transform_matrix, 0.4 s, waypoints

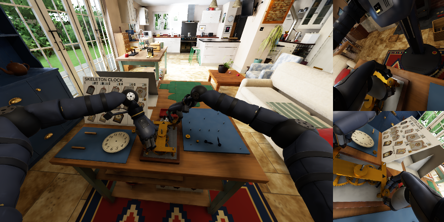R 612 -11 84, 1 -1 -100, 45 89 -1, 17, tips 14 31 124, 24 63 125, 6 62 124, -10 40 62, -21 39 57. L 441 117 84, 0 1 -100, 68 74 0, 27, tips 16 -26 124, 24 -68 125, 6 -68 126, -10 -42 59, -22 -41 53. Base. Camera 137 5 508, 80 5 -60, 6 -100 0
right matrix: -0.894 0.448 0.006 0.612 0.448 0.894 -0.014 -0.011 -0.012 -0.009 -1.000 0.084; gripper: 0.017; thumb: 0.014 0.031 0.124; index: 0.024 0.063 0.125; middle: 0.006 0.062 0.124; ring: -0.010 0.040 0.062; little: -0.021 0.039 0.057
left matrix: -0.737 0.676 -0.005 0.441 0.676 0.737 0.009 0.117 0.010 0.003 -1.000 0.084; gripper: 0.027; thumb: 0.016 -0.026 0.124; index: 0.024 -0.068 0.125; middle: 0.006 -0.068 0.126; ring: -0.010 -0.042 0.059; little: -0.022 -0.041 0.053
base: 0.000 0.000 0.000

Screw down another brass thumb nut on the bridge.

right matrix: -0.403 0.915 0.000 0.610 0.915 0.403 -0.007 -0.009 -0.006 -0.003 -1.000 0.084; gripper: 0.002; thumb: 0.017 0.046 0.120; index: 0.022 0.055 0.123; middle: 0.006 0.056 0.122; ring: -0.010 0.040 0.058; little: -0.021 0.039 0.054
left matrix: -0.998 0.055 -0.005 0.441 0.055 0.998 0.010 0.118 0.005 0.010 -1.000 0.083; gripper: 0.029; thumb: 0.015 -0.025 0.124; middle: 0.006 -0.069 0.126; ring: -0.010 -0.041 0.064; little: -0.022 -0.040 0.058
